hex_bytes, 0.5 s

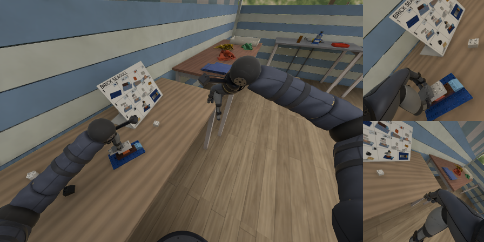R 138 319 433, 0 100 0, -11 0 99, 96, tips 15 -12 123, 21 106 124, 4 106 125, -13 107 122, -28 104 102. L -294 474 360, 0 100 0, 62 0 -79, 29, tips 15 -23 124, 24 -67 125, 6 -67 125, -10 -43 56, -22 -41 51. Base. Camera 561, 0 67 74, 100 0 0

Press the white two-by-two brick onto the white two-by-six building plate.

8008008008008008000008008008008008008008008008008008008008008008008687DB6AA8008008D58C17FF8568017FF799802801799803802819843802814836800800800
